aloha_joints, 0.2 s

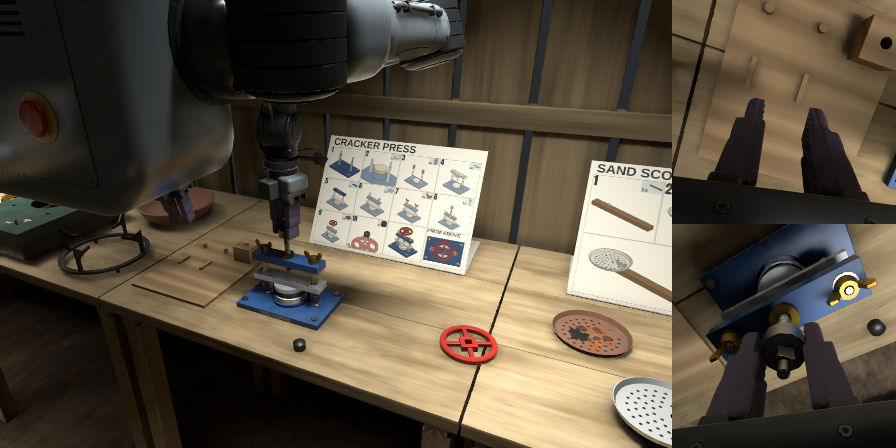R joints 89 11 -108 104 -72 -5 21, 383 -7 179, 0 1 -100, -32 -95 -1, 31. L joints 73 63 -99 124 -65 -35 -29, 401 287 153, 30 3 -95, 11 -99 0, 31. Torso joints 765. Base. Camera -368 -486 595, 82 40 -42, 43 -90 -2
[1.270, 1.100, -1.724, 2.162, -1.132, -0.615, -0.508, 0.33, 1.557, 0.190, -1.887, 1.813, -1.254, -0.086, 0.364, 0.33, 0.765, 0.000, 0.000, 0.000]

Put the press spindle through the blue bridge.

[1.282, 1.102, -1.718, 2.173, -1.151, -0.607, -0.492, 0.33, 1.591, 0.188, -1.907, 1.830, -1.234, -0.064, 0.546, 0.00, 0.759, 0.000, 0.000, 0.000]
